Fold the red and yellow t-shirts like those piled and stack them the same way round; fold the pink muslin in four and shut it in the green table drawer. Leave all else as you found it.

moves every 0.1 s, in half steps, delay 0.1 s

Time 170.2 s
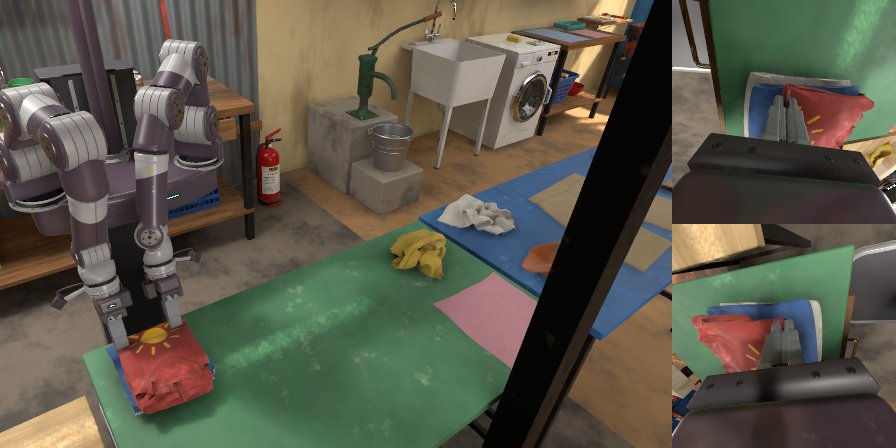C533 R392710441520595475442532575005e392588446 L417711460518595475558469424005e410593504

R490498517e497502503 L488498517e493496504
R489498515 L490498517
R491498513 L491500514
R494498510 L495500512
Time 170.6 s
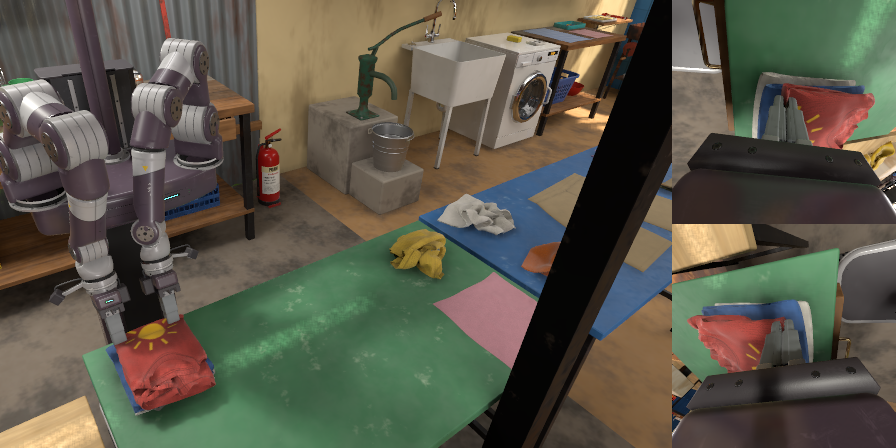C533 R389710444520595475442531575005e392588448 L414711463518595475558469424005e409592505

L498498507
hold
R499500502
L499500502
hold
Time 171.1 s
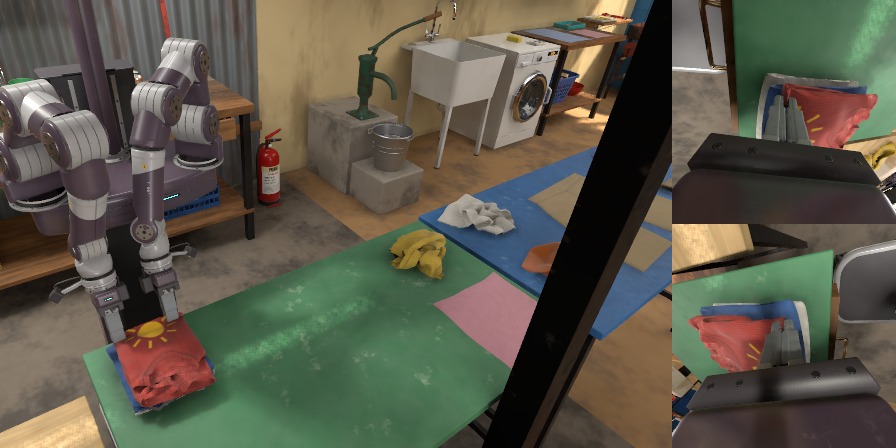C533 R388710445520595475442531575005e392589448 L414711464518595475558469424005e408592506

R494500508 L496500507
R490500511 L490500511
R489502513 L488502511
R490502511 L490502511
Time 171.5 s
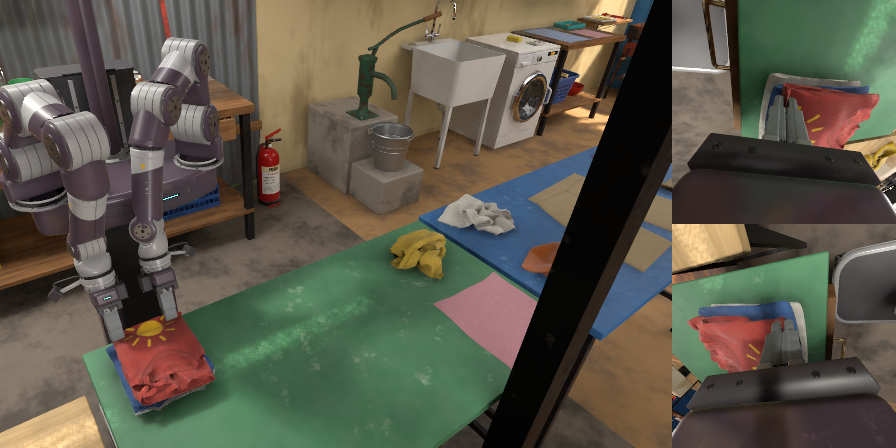C533 R387710446520595475442531575005e392589448 L412711465518595475558469424005e407592507

R494500508 L494500508
hold
hold
hold
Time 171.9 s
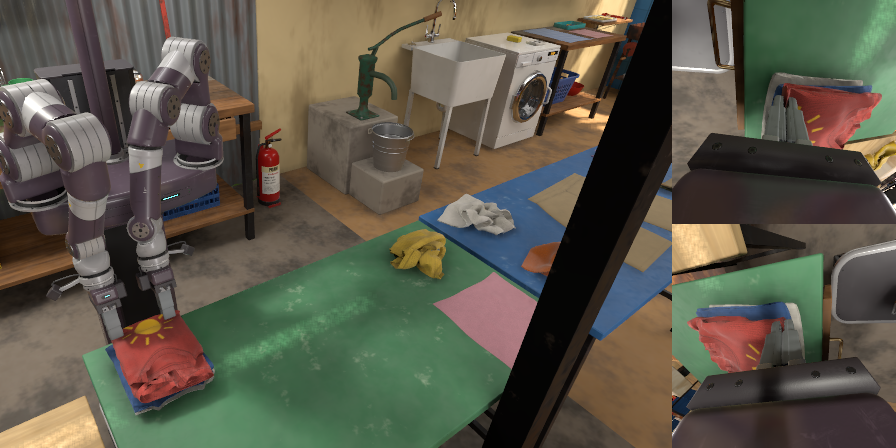C533 R386710447520595475442531575005e392590449 L411711466518595475558469424005e407592507

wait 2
Re508506492
Re521510483 Le500500500
R500502500e524514480
Re522514480 Le500500500
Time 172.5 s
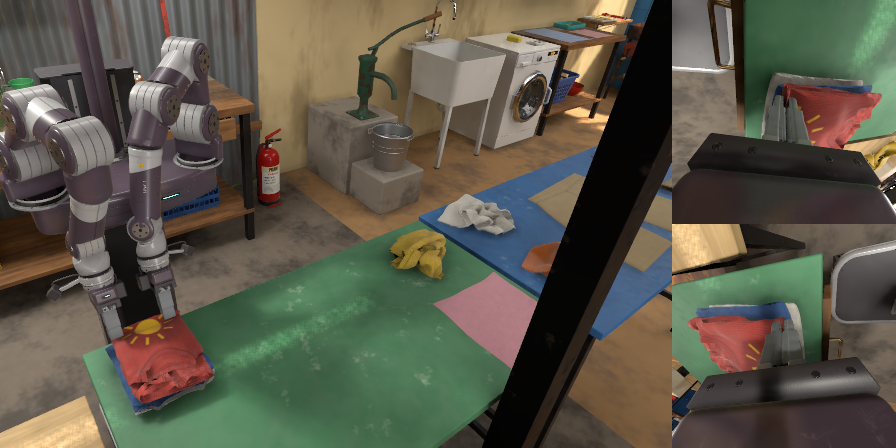C533 R386710447519595476442531575005e394591447 L411711466518595475558469424005e407592507

Re521514485
Re521514485 Le500500500
R498500500500500500540 L500500502500500500540
R498500500500500500540e510508491 L500500502500500500540
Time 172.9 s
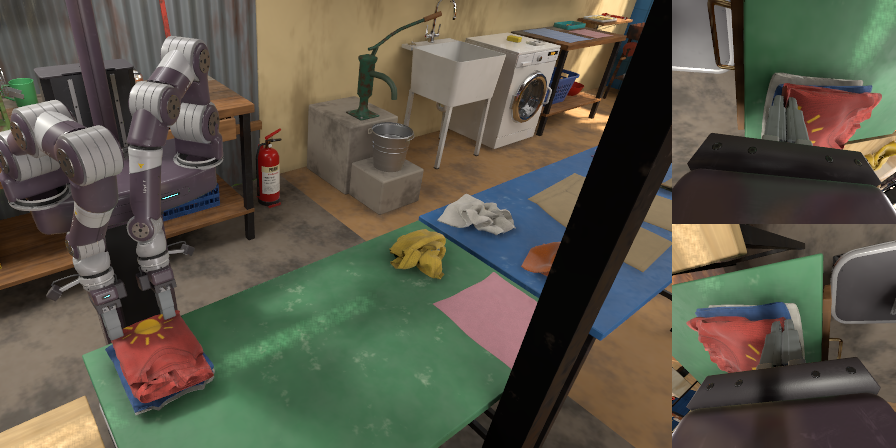C533 R386710447519595476442531575008e399593443 L411711466518595475558469424007e407592507

R502498500500500500527e509504496 L500500500500500500529e498498490
hold
hold
hold
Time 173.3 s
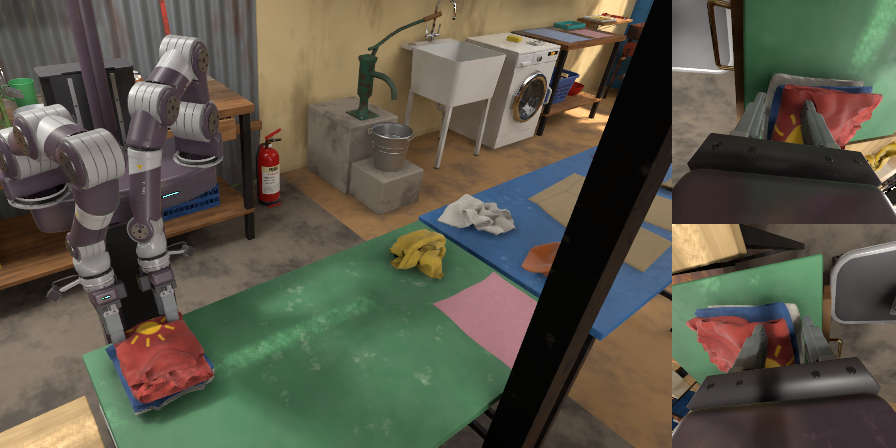C533 R386710447519595476442530575050e400594442 L411712466518595476558470424050e407592506

hold
R500498500 L500498500
L502498500
R501498498 L502498500
L501496498
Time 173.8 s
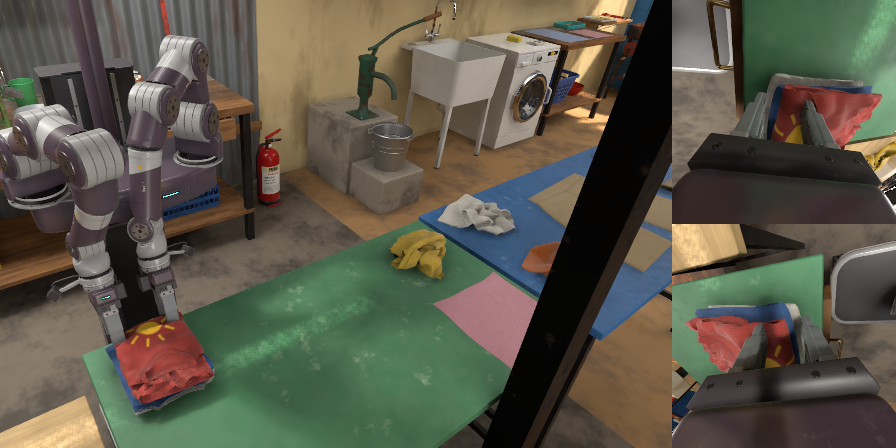C533 R386710447519595476442531575050e400594442 L412711466518595476558469424050e407592506

R502496500
R502494500 L502494500
R503490497503500503500 L502488500503500503500
R505480495508500506500 L505476497508500506500
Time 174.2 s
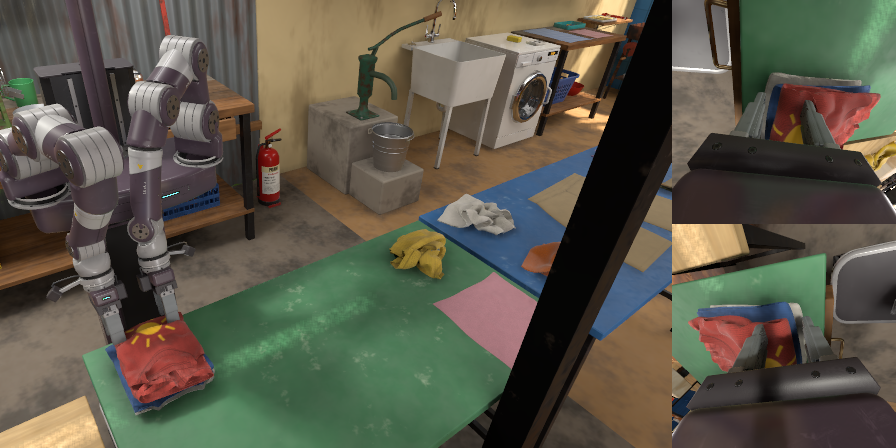C533 R387710446519595476442531575050e400593442 L412711465518595476558469424050e407591506

R506464492513500509500 L509460494512500507500
R509454487515500511500 L514450488514500509500
R514452482513500511500 L519448485514498509500
R517452477513500511500 L522450482514498507500
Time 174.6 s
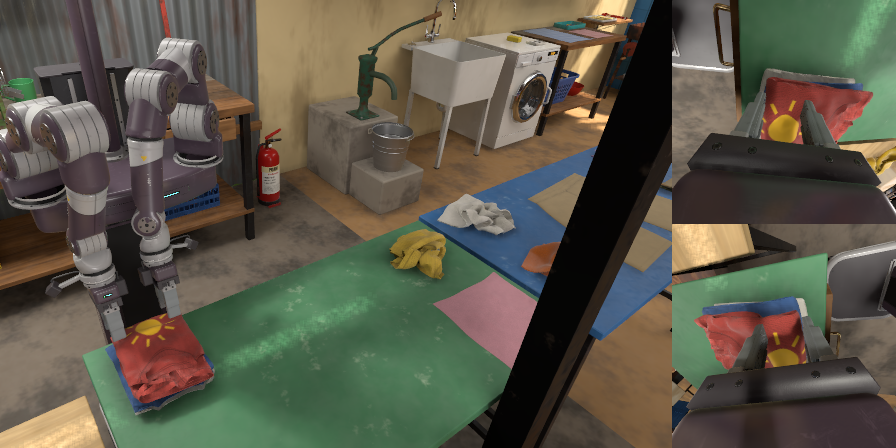C533 R388703444513598484440521578050e395580442 L414703464512598483559479422050e410581497

R521456474511500510500 L526458479512500505500
R522460472510500506500 L529464476510500506500
R522462470508502506500 L531466476507500504500e532476486
R523468478507500504500 L528470481507500504500e529486508
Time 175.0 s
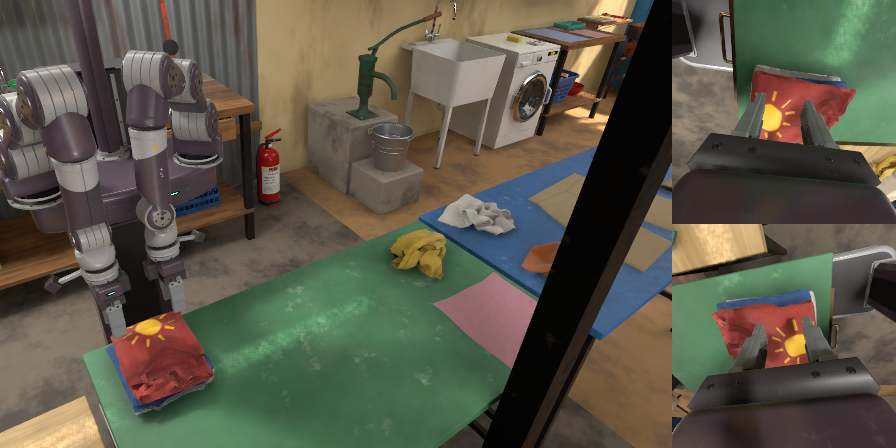C533 R393694438506599492439510579050e388567445 L419693459507599492560489421050e416569483

R522472489506500501500 L518472488505500505500
R511478485503500503500e489488505 L514476488
R506482484 L513480487502500501500
R508480484501500504500 L512480489
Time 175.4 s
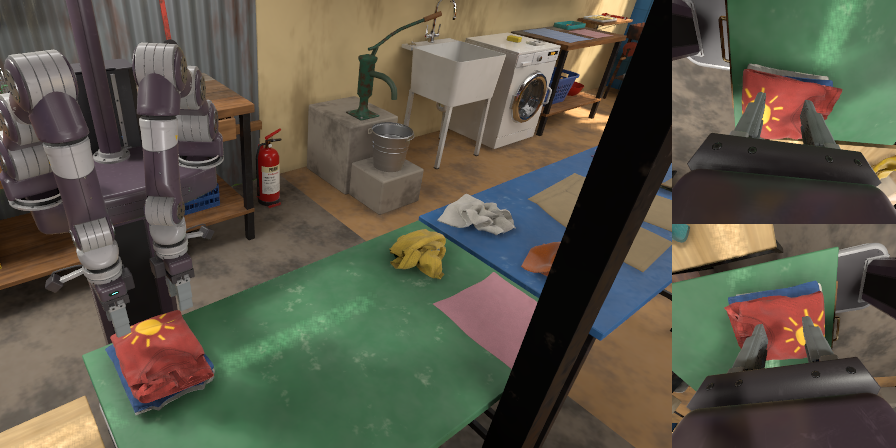C533 R397688434504600497439505579050e384563447 L424687455504600495561494421050e420566486

R511478487 L514480488502500501500
R515472484503500503500 L517474486503500503500
R518464479505500503500 L521466483505500503500
R514468482505500503500 L519468483505500503500
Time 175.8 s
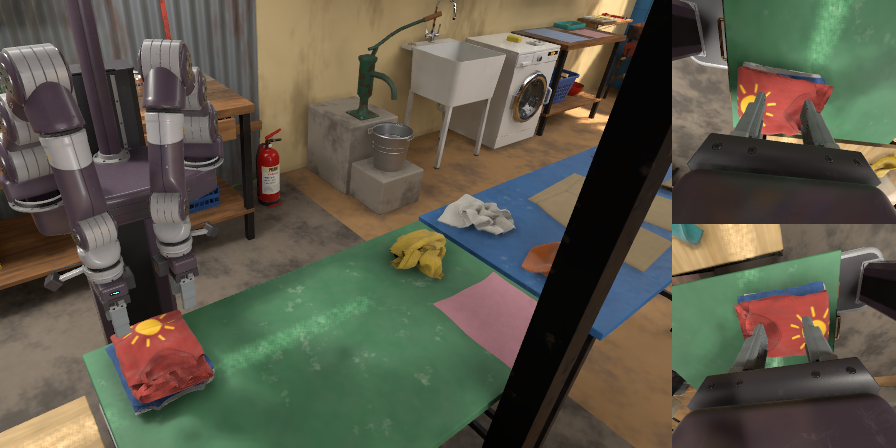C533 R399683430501600498439502579050e382560448 L427683452502600498561497421050e423564487

R512478489 L512478489
R505488495 L505488495
hold
R500498502500500500500 L500498502500500500500
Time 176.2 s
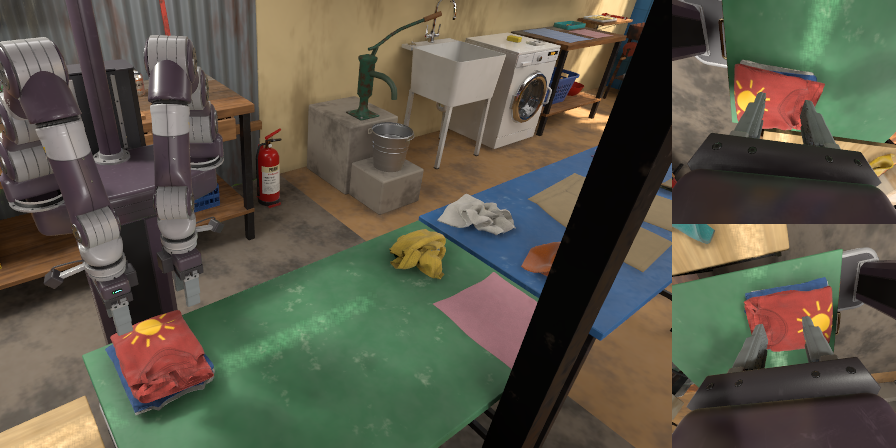C533 R402678426499600500439500579050e380558449 L430678449500600500561500421050e425563488

hold
hold
R504514493 L504514491
R511530485 L508528482
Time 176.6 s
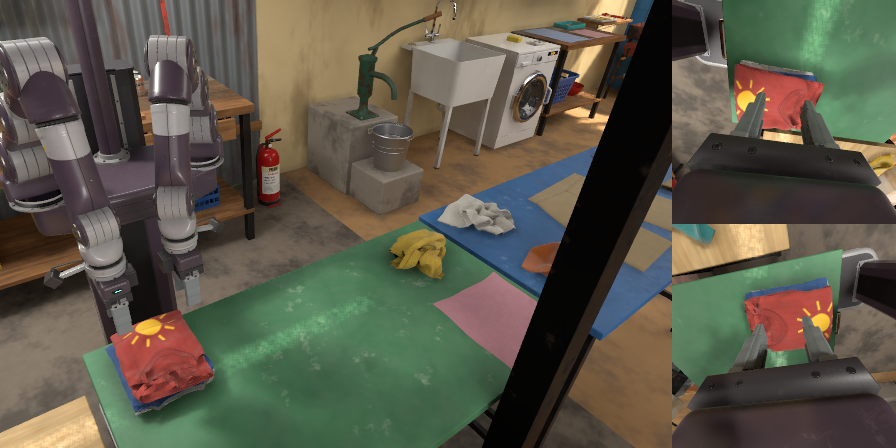C533 R402678426499600500439500579050e381558449 L431678448500600500561500421050e425563488

R515538478 L512536474
R517540475 L513540470
R515542478 L513542470
R515542478 L512540472
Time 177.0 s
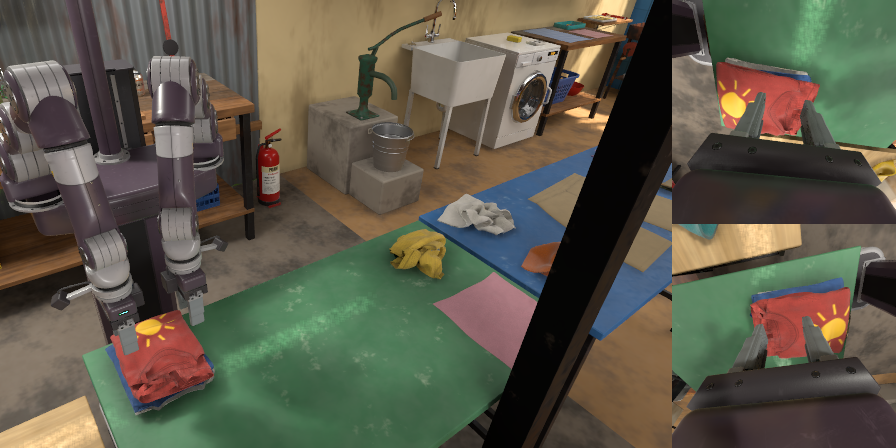C533 R406687421499600501439499579050e385566444 L434687442500600501561501421050e427571482

R515536478 L510536475
R512530483 L509532477
R506516490 L505518488
R501504498
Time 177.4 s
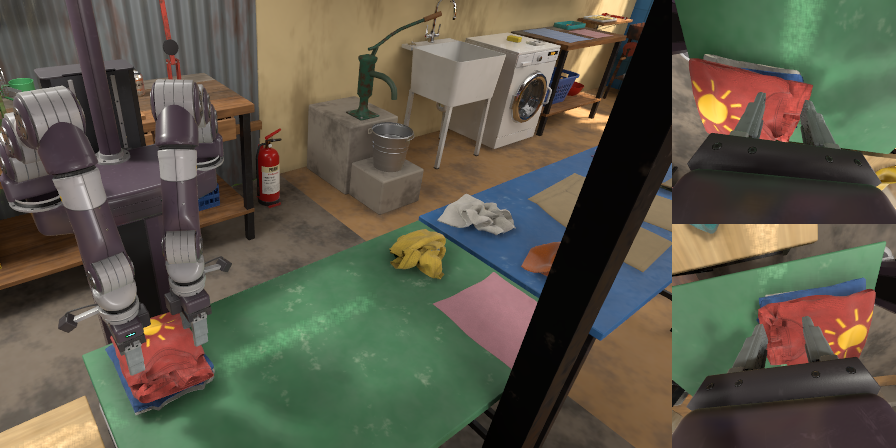C533 R409695416499600501439499579050e389575439 L436695436500600501561501421050e429580477

R499498504500500498500
hold
R500498502
hold
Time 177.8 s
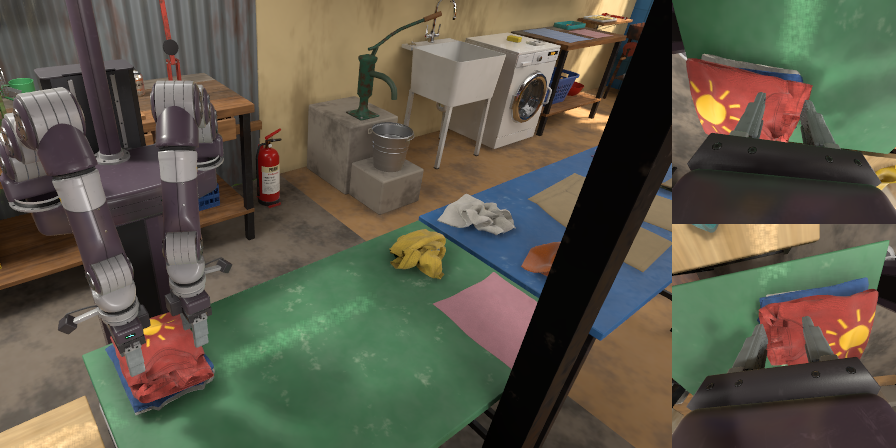C533 R409695416500600500439500579050e389575438 L436695436500600500561500421050e429580477

hold
hold
R499510502 L499512502
R498524500 L498528500
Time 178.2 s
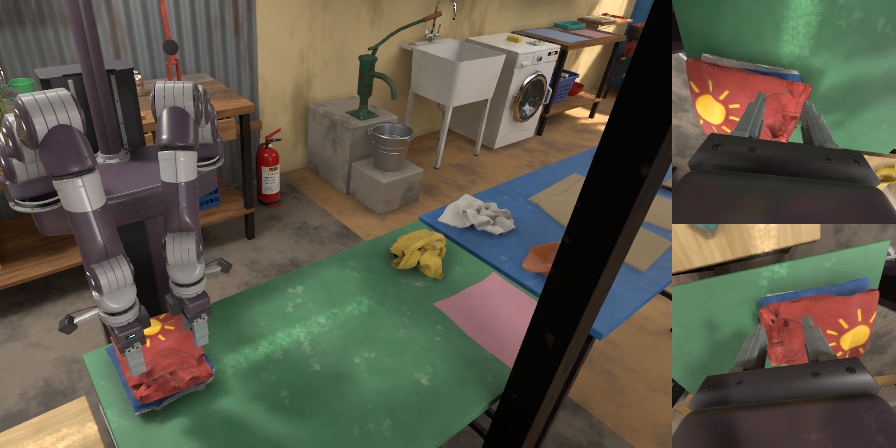C533 R409695416500600500439500579050e389575438 L436695436500600500561500421050e429580477

R498532500 L500538500
R500536500 L500540500
R499536502 L499542502
R499536502 L499540502
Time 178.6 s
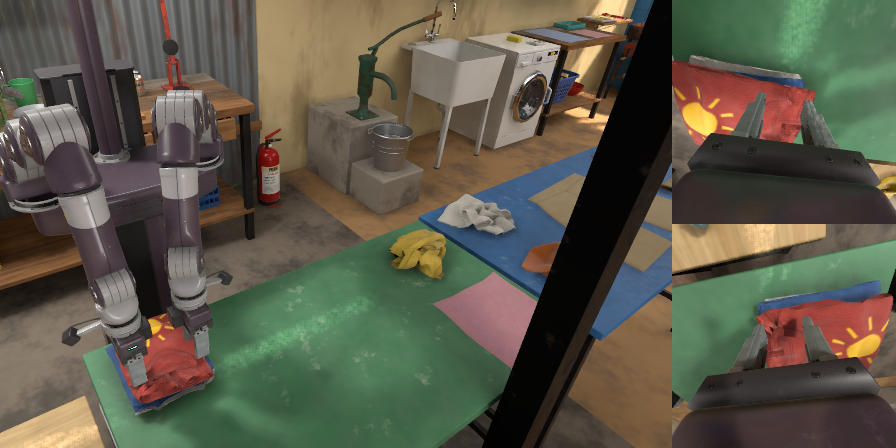C533 R409703416500600501439499579050e391581436 L436704436500600500561500421050e429587474

R498532500 L498536500
R498526500498500499500 L499532502
R500514500 L499518502
R500504502
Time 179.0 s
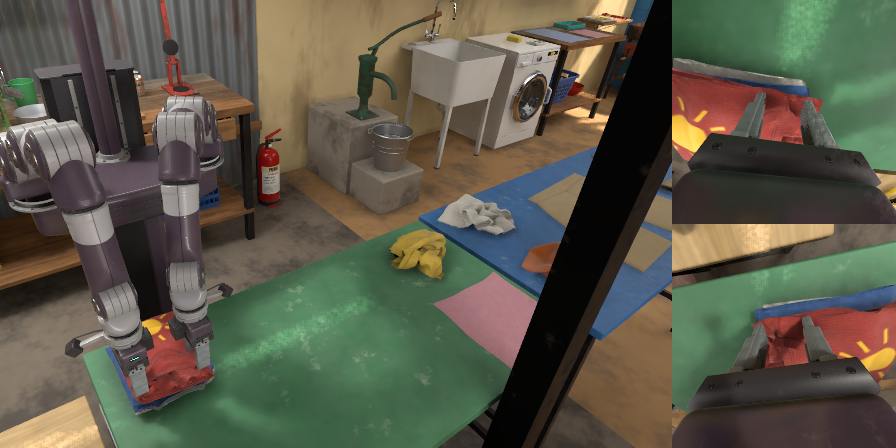C533 R409710416500600500439500579050e392587434 L436712436500600501561500421050e429594471

hold
hold
R499498502
R499498502500502500490 L500498502500500500490
R500498502500502500490 L500498502500500500490
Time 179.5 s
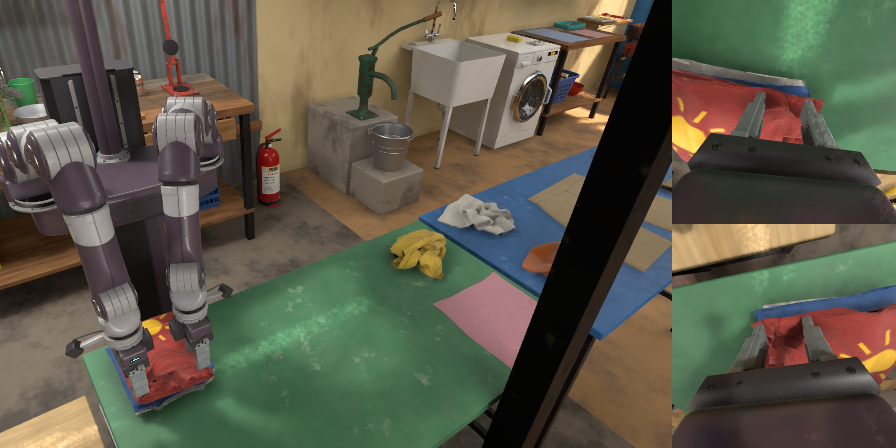C533 R409710416500600500439500579050e393588434 L436712436500600500561500421050e429594471

R500498502500500500490 L500498502500500500490
R500498502500498500490 L500500502500500500490
R499498502500500500490 L500500502500500500490
R499498502500500500490 L499498502498500500490
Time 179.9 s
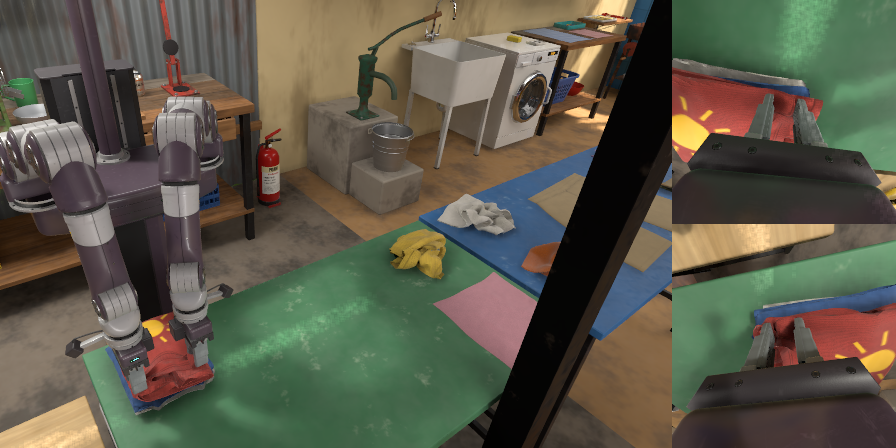C533 R409710416500600500439500579030e393588434 L436712436500600501561500421030e429594471

R500498502498500500490 L499498502498500500490
R500498502498500500490 L500500502500500500490
R500498502500500500494 L500500502500500500491
R500498500500500500495 L500498502500500500495
